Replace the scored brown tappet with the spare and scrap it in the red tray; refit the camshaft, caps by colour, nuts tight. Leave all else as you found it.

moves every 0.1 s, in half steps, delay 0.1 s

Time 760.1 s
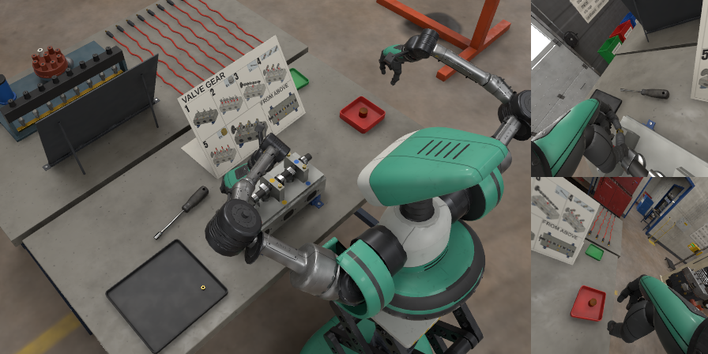C553 R588786565500600500457500590023t515521625i515573625m506544574r490540566l479539559e670772511 L471811471500600500600500501000t518464606i519444608m506456563r490459557l479460552e473740392

L499500502501612498500m500499499r500499499l500499499
L499500502500612500500e479574396
L499498502502612501500
L499500502503606499500r499498499
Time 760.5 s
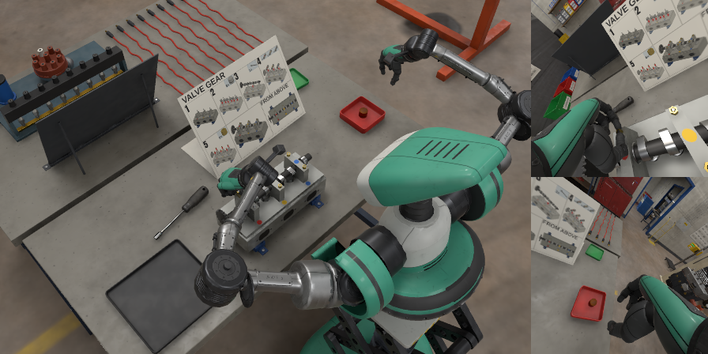C553 R587786565500600500457500590023t515521625i515573625m506544574r490540566l479539559e670772511 L471811471500600499568500426000t518465606i519444608m506455562r490458556l478459551e468754370

L501500503501600498500
L501498503501596498500
L501498503503592499500
L501498503502592501500
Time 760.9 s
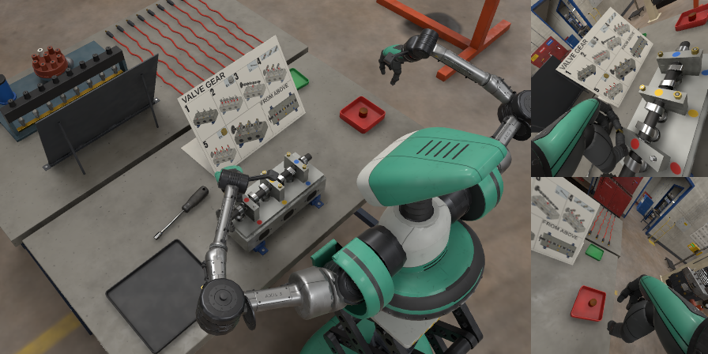C553 R587786565500600500457500590023t515521625i515573625m506544574r490540566l479539559e670772511 L471811472500600499511499401000t518465606i519444608m506455562r490457556l478459551e468761363

L501498503500596500500e482530536
L501498503500602500500
L502500501501608498500
L504498501500612500500
